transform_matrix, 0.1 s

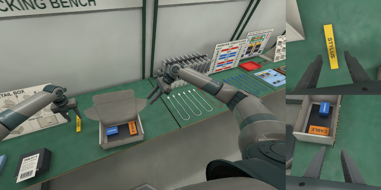R 600 -248 192, 4 57 -82, 100 -9 -2, 39. L 706 261 83, 1 -1 -100, 2 -100 1, 57. Base. Camera 133 -28 773, 65 -24 -72, -34 -94 0
right matrix: 0.086 0.995 0.040 0.600 0.815 -0.094 0.571 -0.248 0.573 -0.017 -0.820 0.192; gripper: 0.039
left matrix: 1.000 0.016 0.013 0.706 0.016 -1.000 -0.014 0.261 0.013 0.014 -1.000 0.083; gripper: 0.057
base: 0.000 0.000 0.000

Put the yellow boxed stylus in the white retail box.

right matrix: 0.086 0.995 0.040 0.600 0.815 -0.094 0.572 -0.248 0.573 -0.017 -0.820 0.192
left matrix: 1.000 0.021 0.001 0.716 0.021 -1.000 0.000 0.265 0.001 0.000 -1.000 0.054
